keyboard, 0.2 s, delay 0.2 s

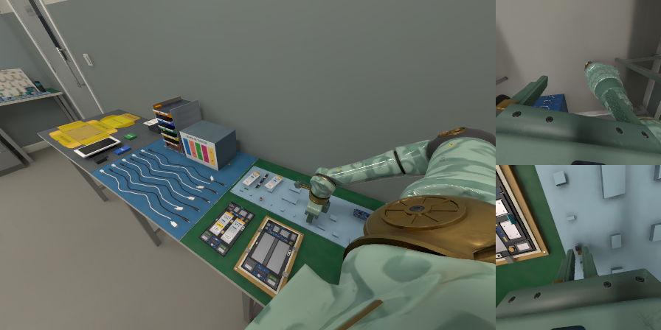R 256 592 398, 0 100 0, 53 0 85, 15. L -480 367 -119, 0 100 0, 79 0 62, 110. Base. Camera 1529, 0 62 78, 100 0 0

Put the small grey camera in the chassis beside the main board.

R> f2
